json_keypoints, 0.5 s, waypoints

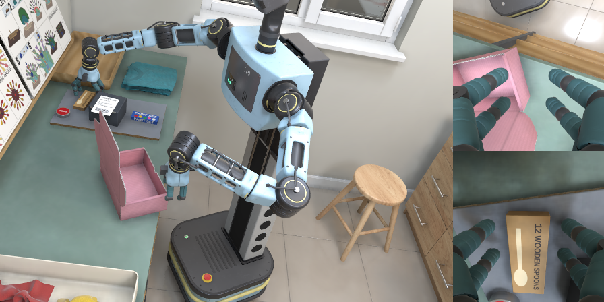R 486 -553 835, 6 -4 -100, -81 58 -7, 69, tips 19 -43 131, 19 42 131, -19 42 131, -19 -42 131. L 415 208 998, -7 -25 -97, 25 93 -26, 41, tips 18 29 131, 19 -29 131, -19 -29 131, -19 28 131. Base. Camera 842 1037 1960, -44 -63 -64, -88 44 18
{"right": {"points": [479.3, -548.7, 954.5, 522.0, -578.9, 837.8, 450.1, -527.6, 831.8], "thumb": [18.7, -42.7, 131.4], "index": [18.6, 42.2, 131.3], "middle": [-18.6, 42.1, 130.8], "ring": [-18.6, -42.2, 131.0]}, "left": {"points": [422.9, 238.0, 1113.5, 422.5, 236.5, 989.7, 407.3, 179.3, 1005.6], "thumb": [18.3, 28.6, 130.7], "index": [18.6, -28.9, 131.1], "middle": [-18.6, -28.8, 130.9], "ring": [-18.6, 28.5, 130.9]}, "base": [0.0, 0.0, 0.000]}

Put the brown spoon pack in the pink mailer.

{"right": {"points": [479.2, -548.4, 950.3, 513.2, -572.5, 833.0, 459.2, -534.0, 828.3], "thumb": [18.7, -31.2, 131.4], "index": [18.6, 30.2, 131.3], "middle": [-18.6, 29.6, 130.9], "ring": [-18.6, -29.8, 131.0]}, "left": {"points": [424.5, 238.1, 1113.4, 424.0, 236.7, 989.5, 408.7, 179.0, 1005.6], "thumb": [18.3, 28.7, 130.7], "index": [18.6, -29.3, 130.8], "middle": [-18.6, -29.1, 130.6], "ring": [-18.6, 28.6, 130.8]}, "base": [0.0, 0.1, 0.000]}
